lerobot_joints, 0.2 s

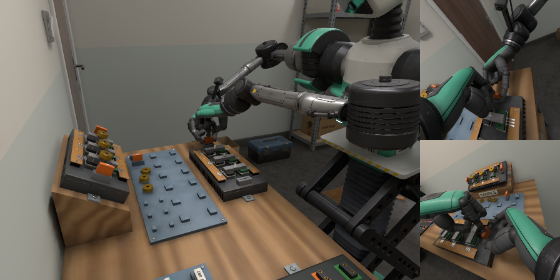R joints 88 98 -105 118 159 -24 -22, 430 -252 60, -1 85 -52, 100 1 0, 16, tips 14 24 124, 15 67 125, 7 45 63, -10 43 56, -22 42 51. L joints 95 8 -95 97 55 -39 46, 428 -239 82, 6 -27 -96, -48 84 -27, 0, tips 21 -44 81, 17 -50 125, 6 -43 74, -10 -40 66, -22 -38 60. Torso joints 224. Base. Camera 736 500 387, -36 -85 -38, -92 39 0
{"right_j1.pos": 87.9, "right_j2.pos": 97.7, "right_j3.pos": -105.3, "right_j4.pos": 118.0, "right_j5.pos": 159.5, "right_j6.pos": -24.4, "right_j7.pos": -22.1, "right_grip.pos": 17, "right_thumb_x.pos": 13.6, "right_thumb_y.pos": 24.3, "right_thumb_z.pos": 123.9, "right_index_x.pos": 15.1, "right_index_y.pos": 66.8, "right_index_z.pos": 125.3, "right_middle_x.pos": 6.7, "right_middle_y.pos": 44.8, "right_middle_z.pos": 63.0, "right_ring_x.pos": -10.2, "right_ring_y.pos": 43.0, "right_ring_z.pos": 56.3, "right_little_x.pos": -21.9, "right_little_y.pos": 41.8, "right_little_z.pos": 51.1, "left_j1.pos": 94.8, "left_j2.pos": 8.4, "left_j3.pos": -94.8, "left_j4.pos": 97.2, "left_j5.pos": 54.5, "left_j6.pos": -39.2, "left_j7.pos": 46.0, "left_grip.pos": 0, "left_thumb_x.pos": 20.8, "left_thumb_y.pos": -43.9, "left_thumb_z.pos": 80.5, "left_index_x.pos": 17.3, "left_index_y.pos": -49.6, "left_index_z.pos": 125.1, "left_middle_x.pos": 6.1, "left_middle_y.pos": -43.3, "left_middle_z.pos": 74.1, "left_ring_x.pos": -9.9, "left_ring_y.pos": -40.0, "left_ring_z.pos": 66.5, "left_little_x.pos": -22.4, "left_little_y.pos": -38.4, "left_little_z.pos": 60.0, "t1.pos": 224.2, "forward.pos": 0.0, "left.pos": 0.0, "turn_left.pos": 0.0}

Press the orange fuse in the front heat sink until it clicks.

{"right_j1.pos": 87.9, "right_j2.pos": 97.6, "right_j3.pos": -105.3, "right_j4.pos": 117.9, "right_j5.pos": 159.5, "right_j6.pos": -24.4, "right_j7.pos": -22.1, "right_grip.pos": 21, "right_thumb_x.pos": 13.6, "right_thumb_y.pos": 21.3, "right_thumb_z.pos": 123.9, "right_index_x.pos": 15.2, "right_index_y.pos": 68.4, "right_index_z.pos": 125.2, "right_middle_x.pos": 6.7, "right_middle_y.pos": 45.0, "right_middle_z.pos": 63.7, "right_ring_x.pos": -10.3, "right_ring_y.pos": 43.1, "right_ring_z.pos": 56.1, "right_little_x.pos": -21.4, "right_little_y.pos": 41.8, "right_little_z.pos": 51.0, "left_j1.pos": 94.0, "left_j2.pos": 8.3, "left_j3.pos": -95.4, "left_j4.pos": 96.6, "left_j5.pos": 54.0, "left_j6.pos": -38.9, "left_j7.pos": 45.8, "left_grip.pos": 0, "left_thumb_x.pos": 21.2, "left_thumb_y.pos": -43.8, "left_thumb_z.pos": 80.5, "left_index_x.pos": 17.6, "left_index_y.pos": -48.1, "left_index_z.pos": 124.9, "left_middle_x.pos": 6.1, "left_middle_y.pos": -43.3, "left_middle_z.pos": 74.0, "left_ring_x.pos": -9.9, "left_ring_y.pos": -40.0, "left_ring_z.pos": 66.4, "left_little_x.pos": -22.4, "left_little_y.pos": -38.4, "left_little_z.pos": 59.9, "t1.pos": 223.9, "forward.pos": 0.0, "left.pos": 0.0, "turn_left.pos": 0.0}
